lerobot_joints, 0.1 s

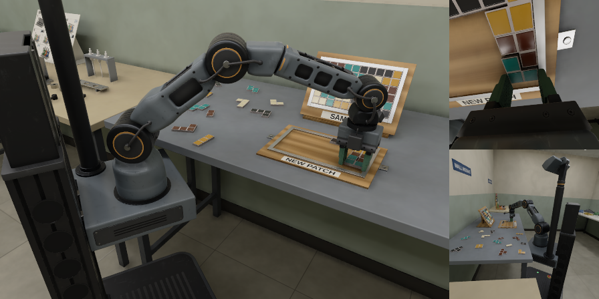R joints 28 44 67 1 69 121, 566 -268 27, 1 0 -100, 51 -86 0, 48. Torso joints 381. Base. Camera -66 -810 500, 37 79 -50, 90 -43 -1
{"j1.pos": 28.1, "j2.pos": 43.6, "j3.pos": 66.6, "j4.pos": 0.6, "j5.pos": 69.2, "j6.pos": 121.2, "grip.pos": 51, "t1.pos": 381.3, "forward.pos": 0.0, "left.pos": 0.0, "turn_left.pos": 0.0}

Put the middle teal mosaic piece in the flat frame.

{"j1.pos": 28.1, "j2.pos": 43.8, "j3.pos": 66.8, "j4.pos": 0.6, "j5.pos": 68.8, "j6.pos": 121.2, "grip.pos": 40, "t1.pos": 381.4, "forward.pos": 0.1, "left.pos": 0.0, "turn_left.pos": 0.0}
